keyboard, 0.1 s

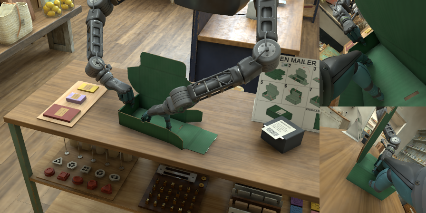R -129 882 1289, 27 95 -16, 83 -31 -47, 0, tips 17 43 121, 16 61 125, 7 45 63, -10 44 56. L 1 920 1188, -2 100 4, 85 4 -52, 95, tips 15 9 124, 21 -101 126, 4 -102 126, -13 -102 122. Base. Camera 1776, 1 57 82, 100 -1 0

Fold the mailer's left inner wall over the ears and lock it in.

R> f3 L> middle 1 1 -1
